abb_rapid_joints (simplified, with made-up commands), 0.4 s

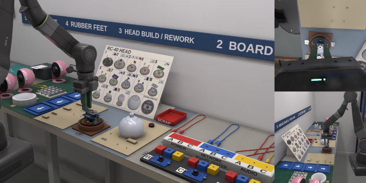R joints 21 29 104 0 48 -110, 403 -203 93, -1 0 -100, 100 -2 -1, 21. Torso joints 435. Base. Camera -630 -959 596, 84 43 -33, 45 -89 1
MoveAbsJ [21.1,28.5,103.9,-0.3,47.8,-109.9], v10, fine, tool0;
g_MoveTo 20.6;
Set_torso [434.7];
Set_base [0.0,0.0,0.0];

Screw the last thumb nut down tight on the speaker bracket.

MoveAbsJ [21.3,28.4,104.1,0.1,47.4,-133.3], v10, fine, tool0;
g_MoveTo 9.6;
